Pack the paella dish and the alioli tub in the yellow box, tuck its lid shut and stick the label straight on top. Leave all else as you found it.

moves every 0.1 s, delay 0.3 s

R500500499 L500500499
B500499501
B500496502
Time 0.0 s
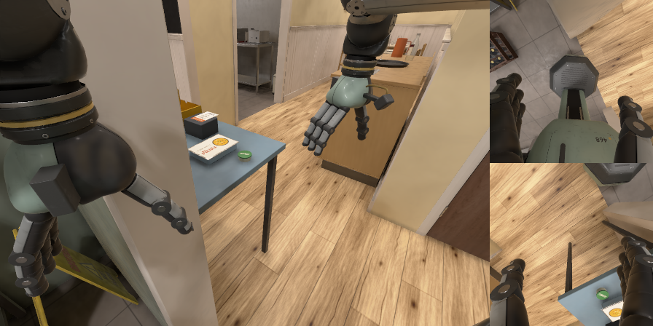C534 R557559364500600501407501464126t500425645i523574647m500574647r477574647e587489294 L463555288499600499593501536126t500576645i523426647m500426647r477426647e407483236

B501492505
B501488508
B501484510
B502480512
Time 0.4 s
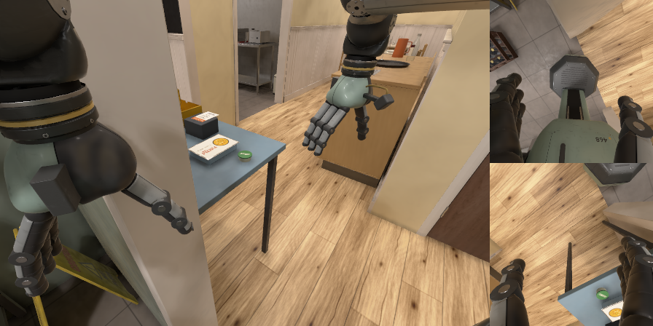C534 R557559364500600501407501464126t500425645i523574647m500574647r477574647e587489294 L463555288499600499593501536126t500576645i523426647m500426647r477426647e406483236

B503476514
B503472517
B503470520
B503466522
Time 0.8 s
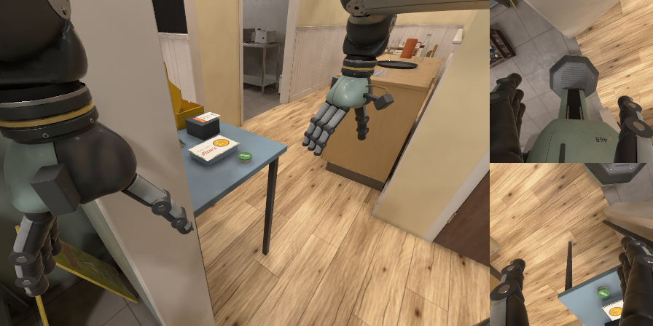C534 R557559364500600501407501464126t500425645i523574647m500574647r477574647e587489294 L464555288499600499593501535126t500576645i523426647m500426647r477426647e407483236

B503462524
B504459525
B505455528
B505453530
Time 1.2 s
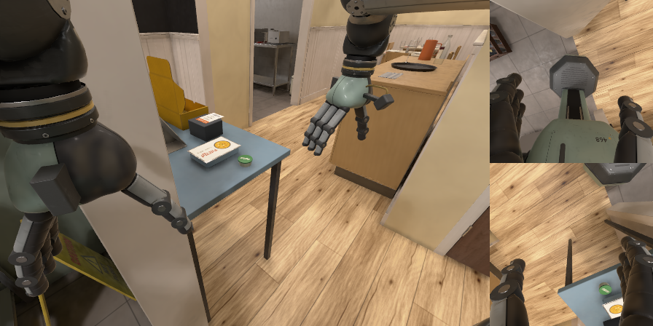C534 R557559364500600501407501464126t500425645i523574647m500574647r477574647e587489294 L464555288499600499593501536126t500576645i523426647m500426647r477426647e407483236

B505450532
B506447533
B506444535
B506442536
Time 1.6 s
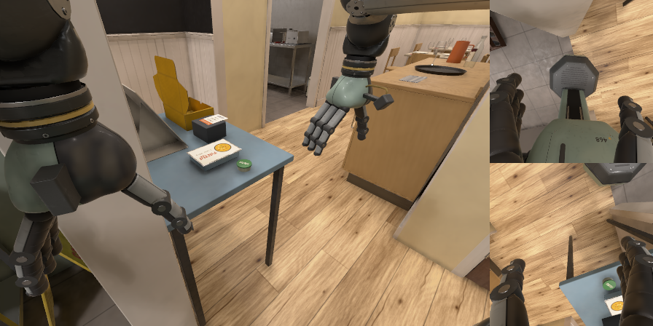C534 R557559364500600501407501464126t500425645i523574647m500574647r477574647e587489294 L463555288499600499593501536126t500576645i523426647m500426647r477426647e407483236

B507439538
B508438539
B508435541
B508434542
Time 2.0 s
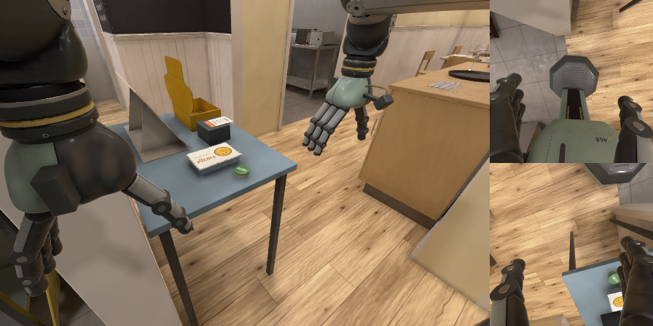C534 R557559364500600501407501464126t500425645i523574647m500574647r477574647e587489294 L463555288499600499593501536126t500576645i523426647m500426647r477426647e406483236

B508431543
B508431543
B508428545
B509428546
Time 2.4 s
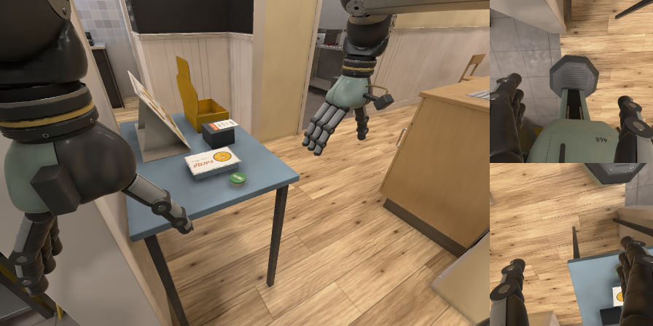C534 R557559364500600501407500464126t500425645i523574647m500574647r477574647e587489294 L463555288499600499593501536126t500576645i523426647m500426647r477426647e406483236

B509427546
B509428546
B509425547
B509425547
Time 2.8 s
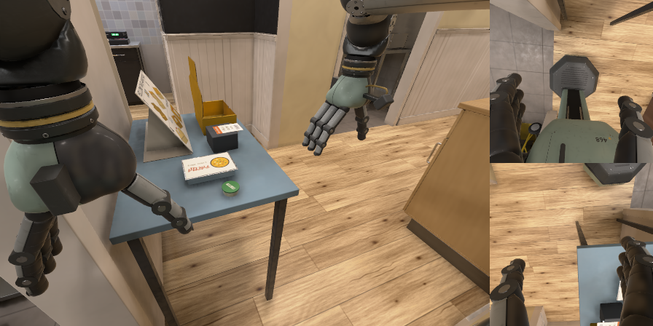C534 R557559364500600501407500464126t500425645i523574647m500574647r477574647e586489294 L463555288499600499593501536126t500576645i523426647m500426647r477426647e406483236

B509425547
B509427546
B509426547
B509428546
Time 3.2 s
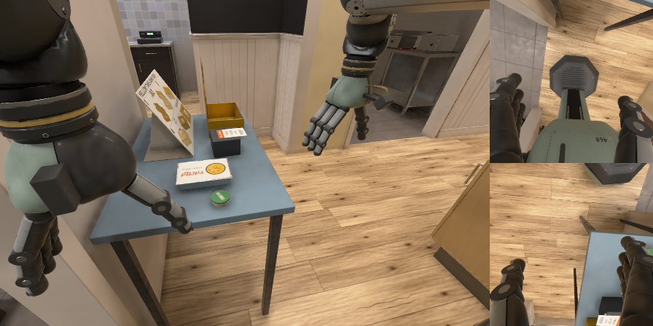C534 R557559364500600501407500464126t500425645i523574647m500574647r477574647e586489294 L463555288499600499593501536126t500576645i523426647m500426647r477426647e406483236

B509428545
B508428545
B508431544
B508433543
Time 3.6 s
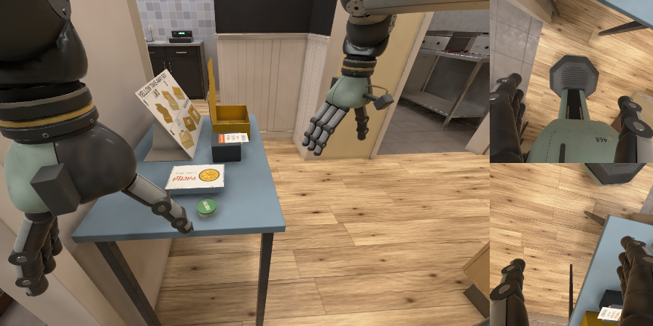C534 R557559364500600501407501464126t500425645i523574647m500574647r477574647e584489291 L463555288499600499593501536126t500576645i523426647m500426647r477426647e403483236

B508433542
B508434541
B507436540
B507439538
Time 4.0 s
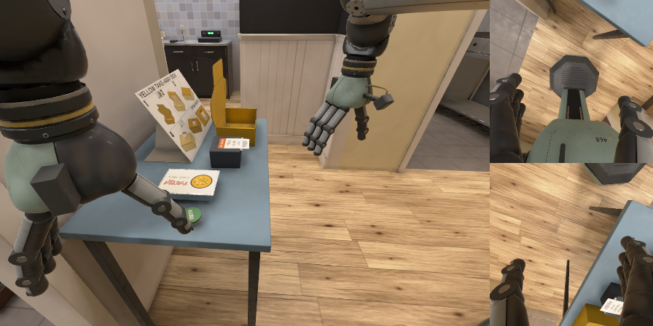C534 R557559364500600501407501464126t500425645i523574647m500574647r477574647e587489294 L463555288499600499593501536126t500576645i523426647m500426647r477426647e407483236

B507443536
B506445535
B505448533
B505450531
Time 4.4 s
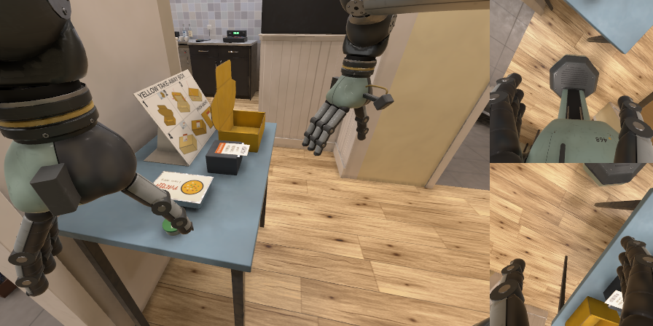C534 R557559364500600501407500464126t500425645i523574647m500574647r477574647e586489294 L463555288499600499593501536126t500576645i523426647m500426647r477426647e406483236

B505453530
B505456528
B504460525
B504463523
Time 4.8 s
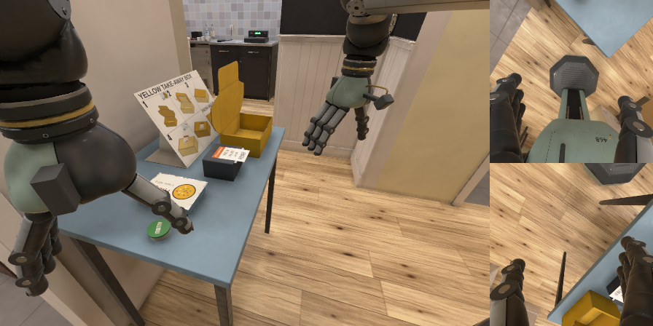C534 R557559364500600501407500464126t500425645i523574647m500574647r477574647e586489294 L463555288499600499593501536126t500576645i523426647m500426647r477426647e406483236

B503466521
B503470519
B503473517
B502477514
